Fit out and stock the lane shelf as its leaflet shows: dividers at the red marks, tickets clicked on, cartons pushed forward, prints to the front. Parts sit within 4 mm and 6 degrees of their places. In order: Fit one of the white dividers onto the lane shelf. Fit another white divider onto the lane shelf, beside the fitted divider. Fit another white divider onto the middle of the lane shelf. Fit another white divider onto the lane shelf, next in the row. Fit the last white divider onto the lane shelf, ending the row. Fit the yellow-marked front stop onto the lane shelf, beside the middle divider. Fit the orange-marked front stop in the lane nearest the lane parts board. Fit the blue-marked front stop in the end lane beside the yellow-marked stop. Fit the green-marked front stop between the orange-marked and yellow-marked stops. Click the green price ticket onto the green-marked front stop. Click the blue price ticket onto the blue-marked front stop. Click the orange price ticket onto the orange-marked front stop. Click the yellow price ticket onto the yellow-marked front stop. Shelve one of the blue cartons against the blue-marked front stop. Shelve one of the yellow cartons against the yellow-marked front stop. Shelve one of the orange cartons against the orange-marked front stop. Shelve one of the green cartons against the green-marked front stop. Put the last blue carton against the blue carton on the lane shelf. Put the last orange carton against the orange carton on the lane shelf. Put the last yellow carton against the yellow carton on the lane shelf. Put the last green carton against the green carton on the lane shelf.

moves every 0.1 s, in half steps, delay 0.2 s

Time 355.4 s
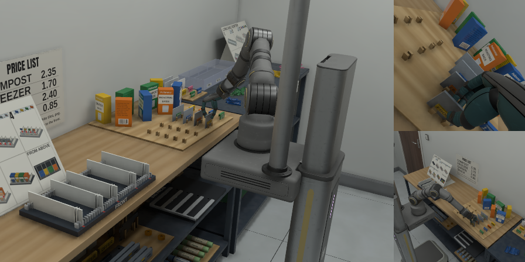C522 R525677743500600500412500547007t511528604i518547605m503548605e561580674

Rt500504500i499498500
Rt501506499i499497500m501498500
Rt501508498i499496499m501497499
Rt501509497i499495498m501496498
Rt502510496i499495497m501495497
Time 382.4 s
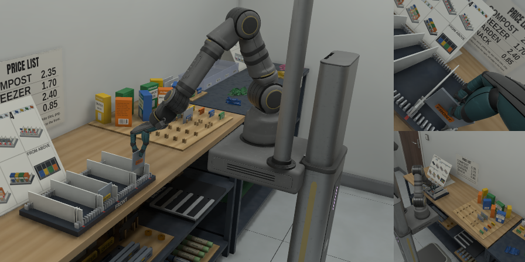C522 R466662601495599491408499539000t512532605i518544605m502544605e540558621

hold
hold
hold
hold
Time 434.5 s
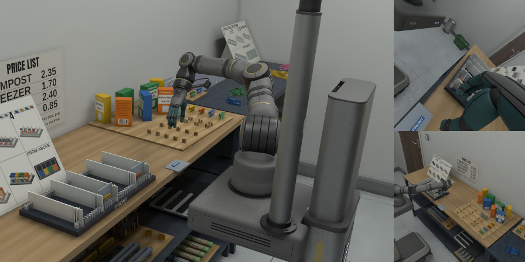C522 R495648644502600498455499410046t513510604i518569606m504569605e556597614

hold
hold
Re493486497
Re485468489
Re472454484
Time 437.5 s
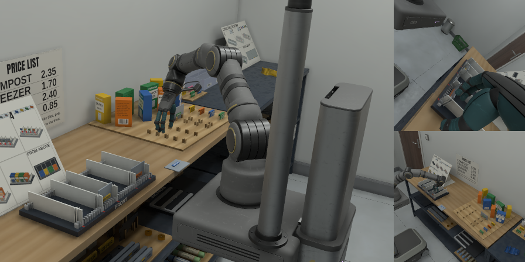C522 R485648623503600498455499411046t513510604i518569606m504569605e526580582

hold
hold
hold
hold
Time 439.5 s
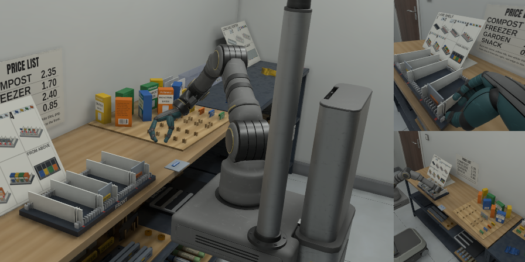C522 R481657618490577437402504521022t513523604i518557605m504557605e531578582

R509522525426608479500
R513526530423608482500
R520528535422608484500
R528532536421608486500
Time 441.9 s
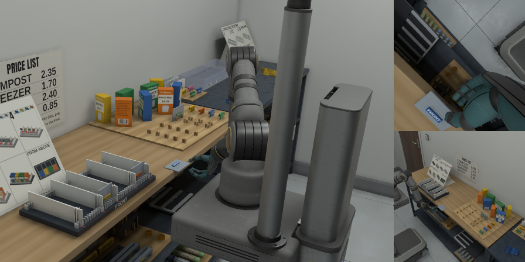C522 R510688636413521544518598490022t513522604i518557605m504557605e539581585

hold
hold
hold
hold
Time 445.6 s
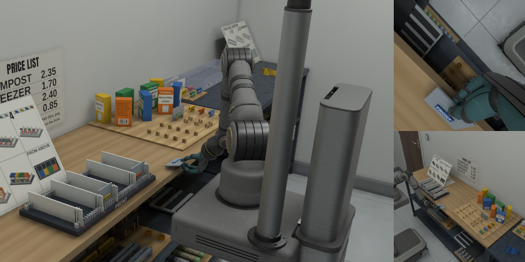C522 R502685640413521545518598491000t513532605i517544604m505543603e536579584

hold
hold
hold
R495496502503494497500
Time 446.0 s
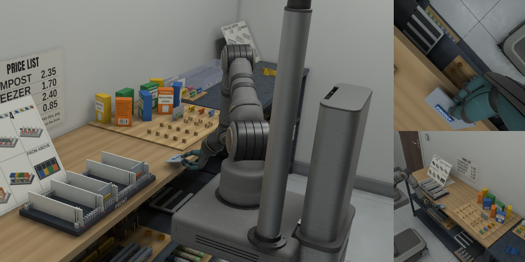C522 R502683640413521545518598490000t513532605i517544604m505543603e536578583

R491492505506488496500
R485486509514480493500
R481482514518474493500
R476478516523468488500
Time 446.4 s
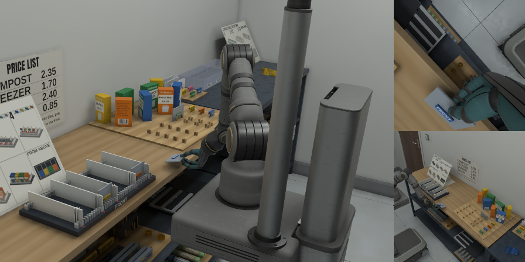C522 R501682641411521541521598494000t513532605i517544604m505543603e536578583

R471476518525462487500
R469474517528460486500
R469474517530458487500
R470474515530458487500
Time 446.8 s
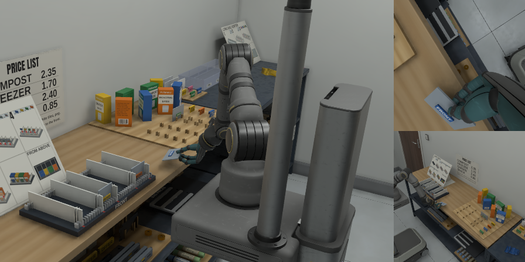C522 R497678643406523526526596511000t513532605i517544604m505543603e534577582

R471474512530458487500
R473476508528458486500
R474476504528458486500
R474476500528458486500
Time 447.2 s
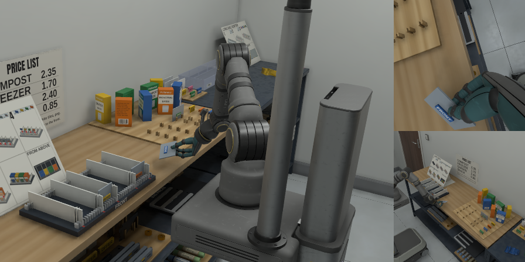C522 R492675644404527509528590532000t513532605i517544604m505543603e532577581

R473478497530458487500
R473478497530458487500
R475478498530458487500
R475478498530458487500
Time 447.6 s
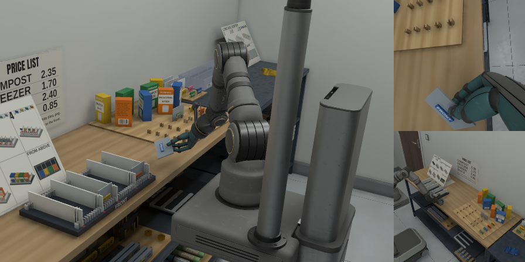C522 R488672644406534492526582552000t513532605i517544604m505543603e531576580

R474478495528458486500
R474478495528458486500
R474478495529458484500
R474478495530458487500
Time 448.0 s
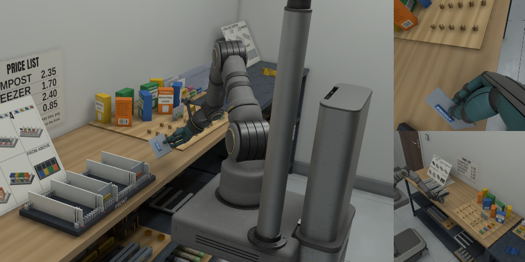C522 R485669643413544477518571568000t513532605i517543604m505543603e529575579

R474478495530456487500
R474478495530456487500
R474478495528458486500
R475478493528458486500
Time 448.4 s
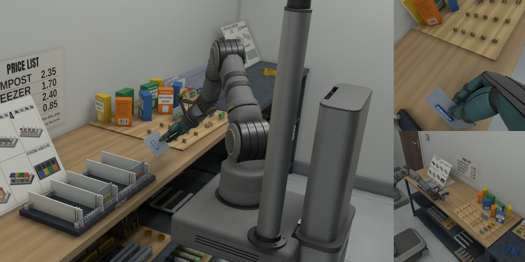C522 R481666642423555466505558581000t513532605i517543604m505543603e528574578

R477478492528458486500
R480478491530458485500
R482480490530458485500
R483480488530458487500
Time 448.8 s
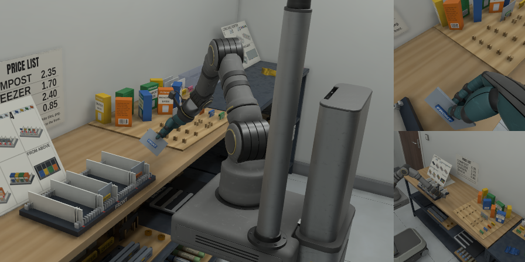C522 R478663640437566459490545589000t513532605i517543604m505543603e527573576

R486480487528458486500
R486480487528458486500
R488482486528458486500
R488482486528458486500
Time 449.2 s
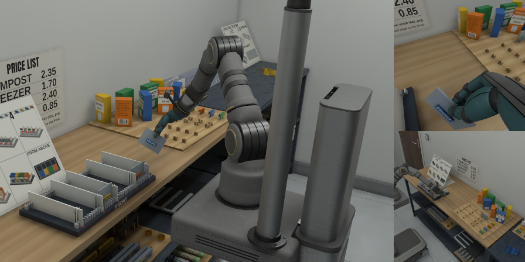C522 R476660638452577458472532591000t513532605i517543604m505543603e526571574

R488482486528458486500
R488482486528456486500
R488480486528456486500
R488480486530458487500
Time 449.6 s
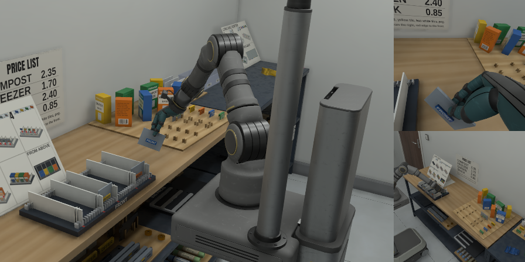C522 R475658636467586461454521586000t513532605i517543604m505543603e526569572

R487482484530458485500
R487482484530458485500
R487482484529458484500
R489482484528458486500
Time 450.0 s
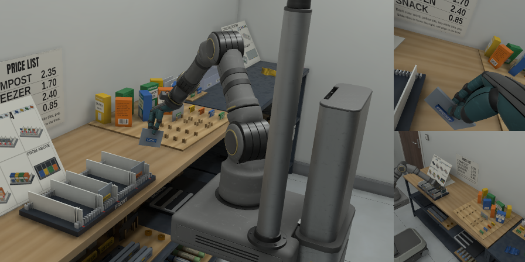C522 R473655634482594470437512576000t513532605i517543604m505543603e525567569

R489482484528458486500
R490484483528458486500
R490484483528458486500
R490484483525460487500
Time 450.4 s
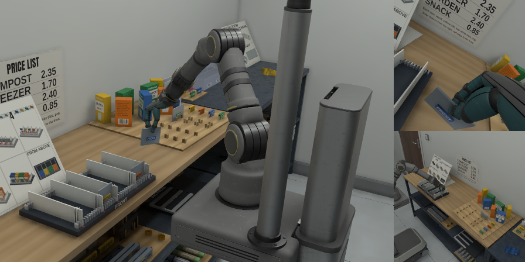C522 R472653632496598483422507562000t513532605i517543604m505543603e525565566

R493486486523464488500
R493488491519472491500
R494492493514480493500
R495494496509488495500
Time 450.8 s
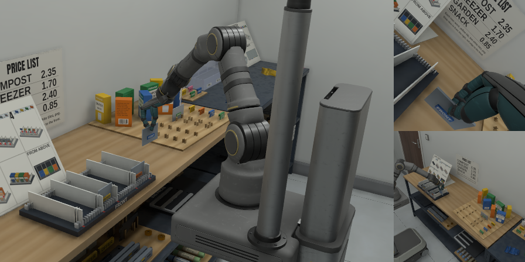C522 R471651630504600496411506546000t513532605i517543604m505543603e526563564

hold
hold
R500500500
hold
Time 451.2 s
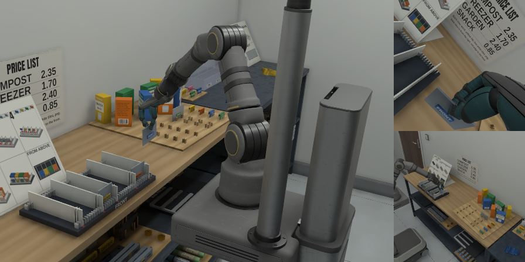C522 R471650630507600500409506541000t513532605i517543604m505543603e526562563

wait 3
B500505500
B501515500
B501526500
B502535500
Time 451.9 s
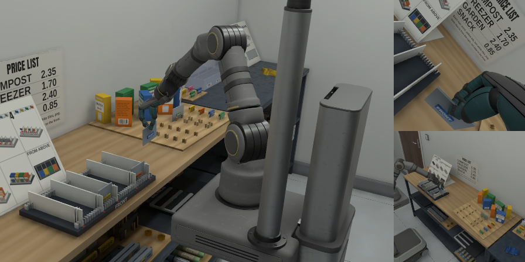C522 R470650629507600499409506541000t513532605i517543604m505543603e525562561

B502544500
B503552500
B503559500
B503564500
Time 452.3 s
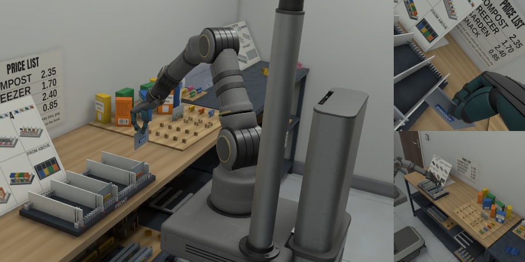C522 R463650615507600499409506541000t513532605i517543604m505543603e516562545

B503568500
B503570500
B503570500
B503568499
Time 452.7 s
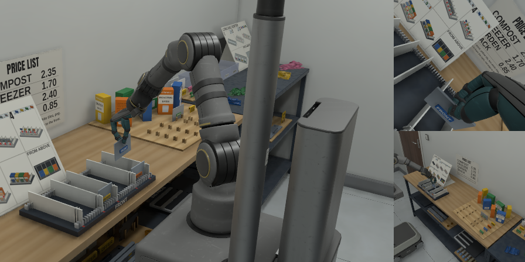C522 R449650591507600500409506541000t513532605i517543604m505543603e502562520

B503564499
B503559500
B503553500
B502545500
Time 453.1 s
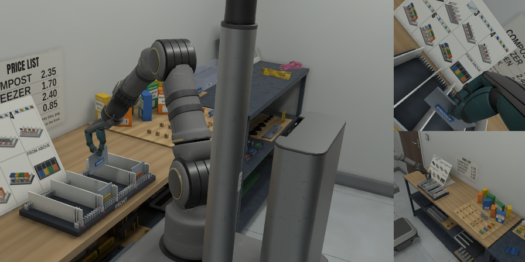C522 R436650566507600500409506542000t513532605i517543604m505543603e489562496

B502536500
B501527500
B501516500
hold
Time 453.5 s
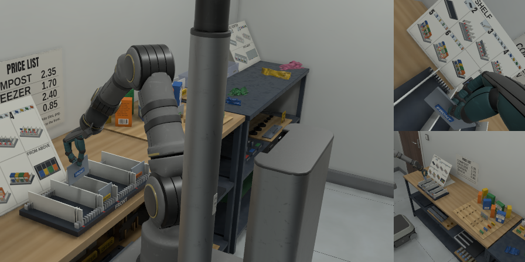C522 R427650550507600500409506542000t513532605i517543604m505543603e482562482

hold
hold
hold
R507504494
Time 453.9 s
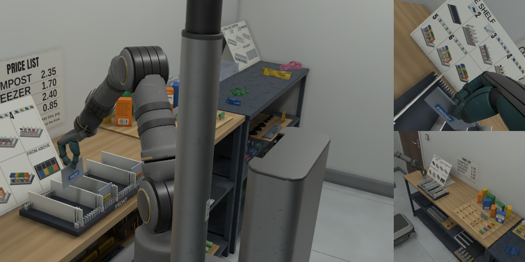C522 R426650548507600500409506542000t513532605i517543604m505543603e481562481

R516508489
R527514483
R536518476
R542520474500498500500
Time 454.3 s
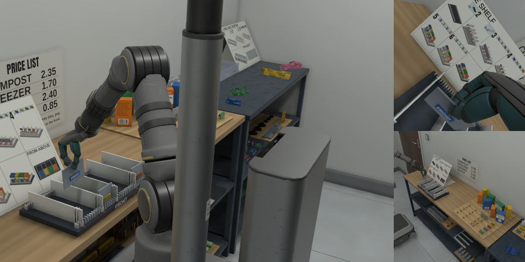C522 R427651547507600500409506541000t513532605i517543604m505543603e482562481

R540520472
R536518476
R528514481
R518510488498500499500
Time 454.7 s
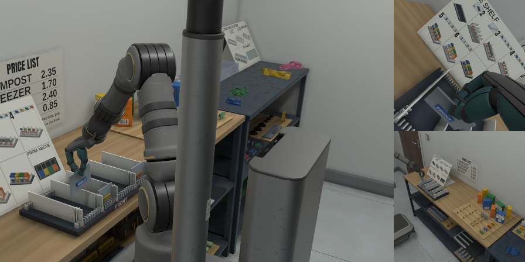C522 R433654543506600500409506541000t513532605i517543604m505543603e485560479

hold
hold
hold
hold
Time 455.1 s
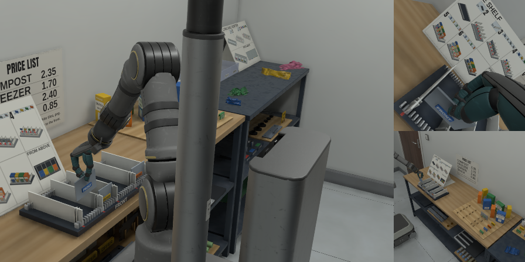C522 R436655541507600499409506541000t513532605i517543604m505543603e486559478

R502510501
R504520502
R504524502
R502522501
R500518500
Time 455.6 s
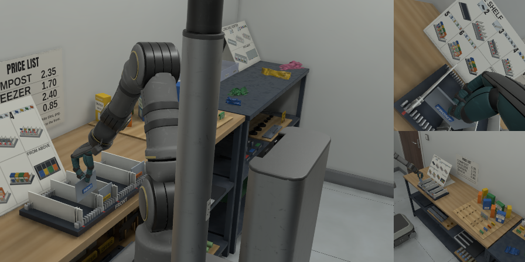C522 R437657541507600499409507541000t513532605i517543604m505543603e486560480

R498516499
R499512497
R497508497
R498506499495498502500
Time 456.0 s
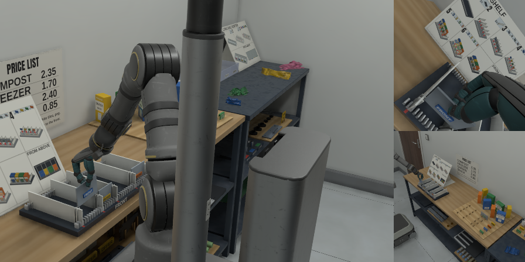C522 R437660541507600499409507541000t513532605i517543604m505543603e486561481

R501506503491498505500
R504506506486500507500
R503506508486500507500
hold
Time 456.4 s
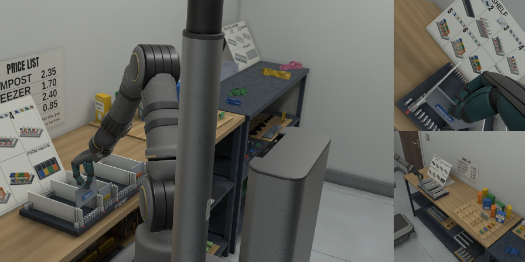C522 R437661541506600497409506540000t513532605i517543604m505543603e487562483

hold
R501500503497500501500
hold
R500500500
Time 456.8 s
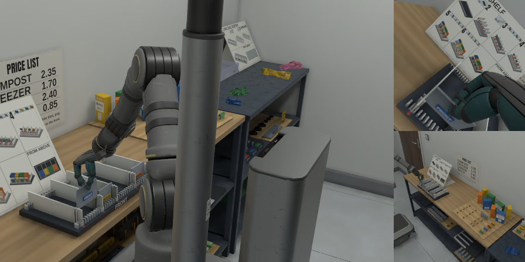C522 R437662542503600491408506540000t513532605i517543604m505543603e487563485

R500500500
R500502500
R501512503
R500526504
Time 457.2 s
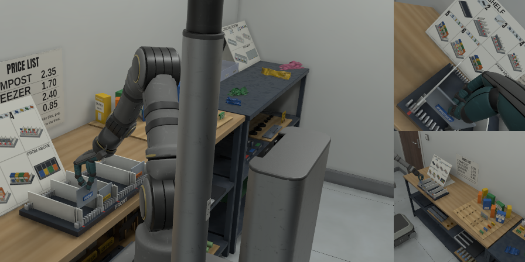C522 R437662542503600491408506540000t513532605i517543604m505543603e487563485

R500536504
R499538502
R500540500
R500538500
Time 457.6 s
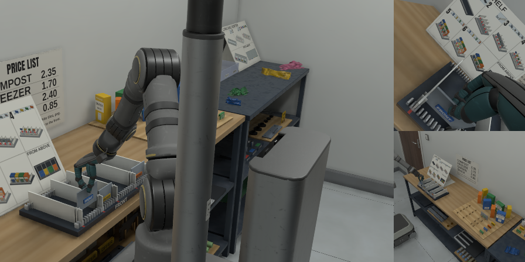C522 R437666542503600491408506540000t513532605i517543604m505543603e487565488

R500534500
R499526502
hold
R500508500
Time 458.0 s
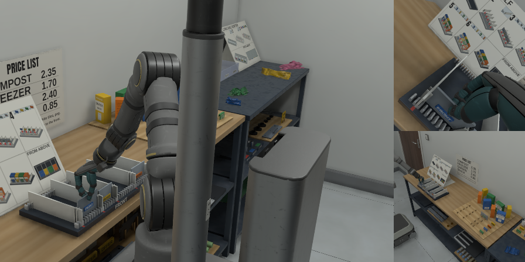C522 R437672542503600491408506540000t513532605i517543604m505543603e487568491

hold
hold
hold
Rt498493500i500508501m501507502
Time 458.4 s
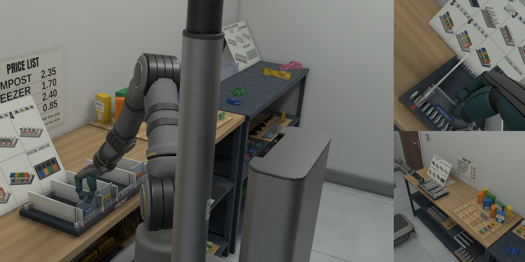C522 R437673542503600491408506540000t513532605i517543604m505543603e487568492

Rt497485498i499509500m501512501
Rt498486498i499509500
Rt499489499i500508501m500508501
Rt500499500i501502501m499501501
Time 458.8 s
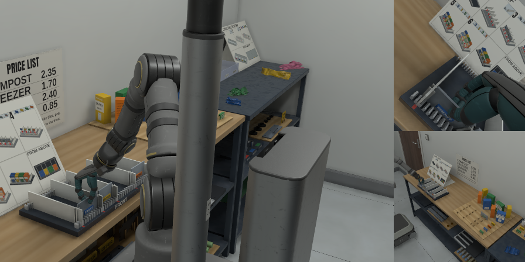C522 R437673542503600491408506540014t511524604i517550604m505551604e487568492

Rt500504501m498498501
Rt500505501i501498500
hold
Rt500502500i500499500
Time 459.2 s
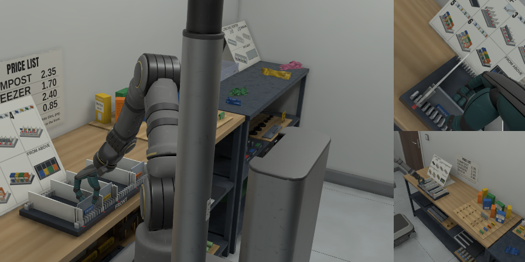C522 R437673542503600491408506540021t510520604i517554605m504554605e487568492

hold
Rt500501500
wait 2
R500490500
R500478500
R500466500
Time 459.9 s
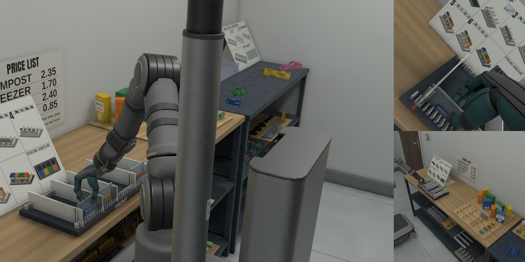C522 R437673542503600491408506540017t510523604i518552605m504553605e487568492

R500458500
R499458502
R499464502
R498476499
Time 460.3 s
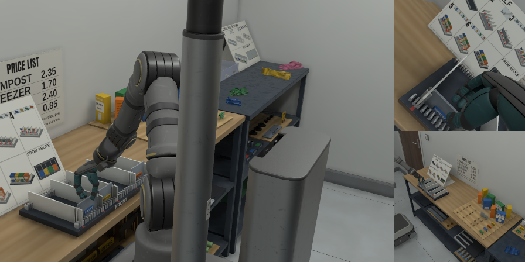C522 R437668542503600491408506540017t510523604i518552605m504553605e487565488

hold
hold
hold
hold
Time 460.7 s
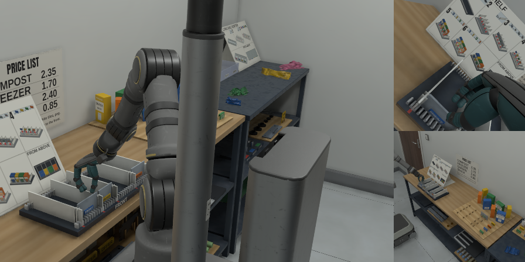C522 R437664542503600491408506540017t510523604i518552605m504553605e487564486

B500499500
B500495500
B501489500
B501482500
R500500504 B501476500
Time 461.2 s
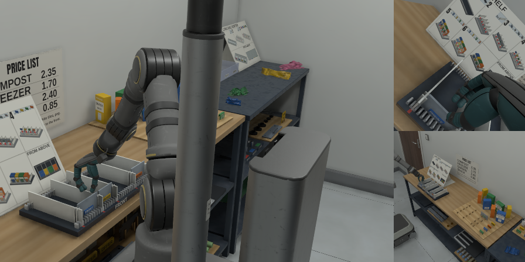C522 R438664543503600491408506540017t510523604i518552605m504553605e488564488

B501471500
B502465500
B502459500
B502454500
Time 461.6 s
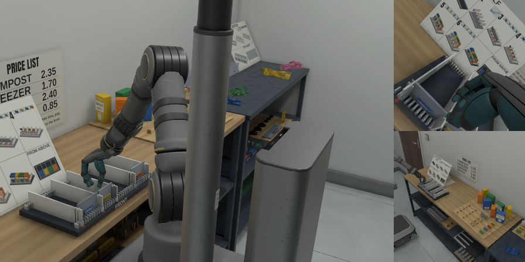C522 R442664553503600491408506540017t510523604i518552605m504553605e492564499

B502450500
B503445500
B503441500
B503437500
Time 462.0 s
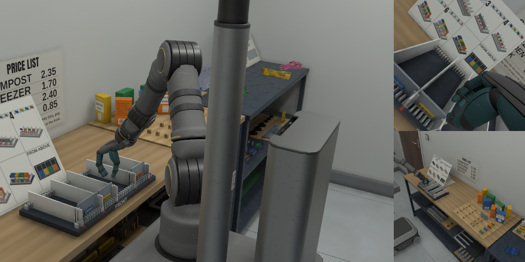C522 R450664571503600491408506540017t510523604i518552605m504553605e501564519

B503434500
B503431500
B503429500
B504427500
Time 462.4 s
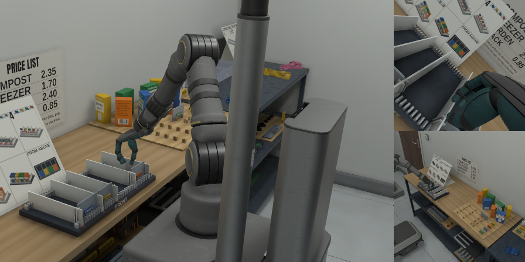C522 R461664596503600491408506540017t510523604i518552605m504553605e512564544

B504425501
B504424501
B503424500
B503424500
